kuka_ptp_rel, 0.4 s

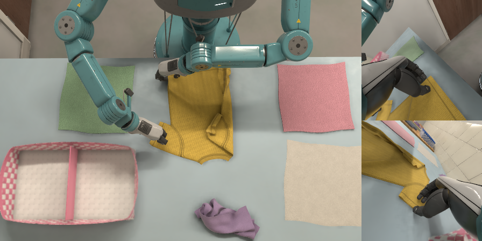R joints 72 39 -69 74 96 -52 -44, 598 -175 806, 4 8 -100, 42 90 8, 21, tips 15 29 125, 21 65 126, 4 65 125. L joints 77 8 -90 97 66 -54 2, 381 -124 805, 0 3 -100, -4 100 3, 20, tips 15 -29 125, 21 -64 126, 4 -64 125. Torso joints 240. Base. Camera 843 -85 2042, -23 0 -97, 0 100 0

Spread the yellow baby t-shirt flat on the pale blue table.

R: PTP_REL {A1 0.32, A2 -0.13, A3 -1.69, A4 -0.81, A5 1.22, A6 1.26, A7 -0.96}
R: GRIP(20.9)
L: PTP_REL {A1 -0.61, A2 -0.15, A3 -0.41, A4 -0.74, A5 -0.36, A6 0.63, A7 -0.45}
L: GRIP(20.1)
